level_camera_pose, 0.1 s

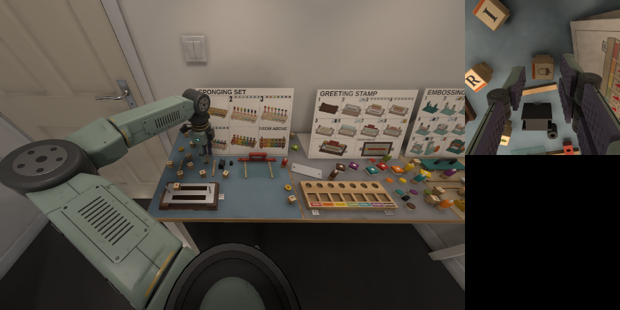R -117 485 473, 0 100 0, 23 0 97, 35. Base. Head 0 46. Camera 539, 0 72 70, 100 0 0
R471621368500600500523500597035 B500500500 E500500

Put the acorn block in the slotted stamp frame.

R471624368500600500522500597035
